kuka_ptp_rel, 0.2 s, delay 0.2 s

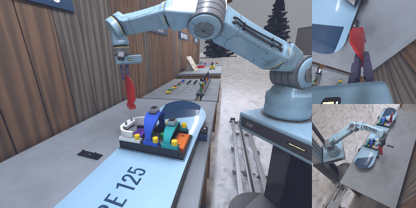R joints -1 60 -65 56 17 108 2, 661 -245 247, 0 0 -100, 99 11 0, 7. Torso joints 568. Base. Camera 715 425 325, -25 -92 -30, -96 28 -7

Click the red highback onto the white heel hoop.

PTP_REL {A1 -3.33, A2 0.90, A3 -4.57, A4 -2.56, A5 0.15, A6 5.80, A7 14.01}
GRIP(0.0)
